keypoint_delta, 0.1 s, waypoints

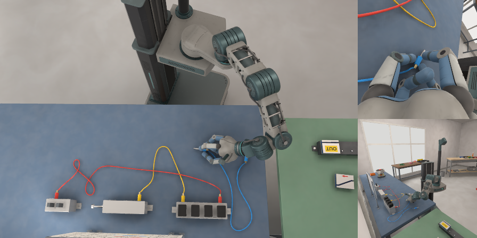R 57 1277 261, -77 63 11, 14 1 99, 16, tips 0 -17 158, 28 0 157, 0 18 158, 24 0 99. Base. Camera 1292, -5 95 30, 100 5 0

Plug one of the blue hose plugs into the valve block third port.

R499502501504502516499501484t500507501i506500501m500497500r500500501 B500500500
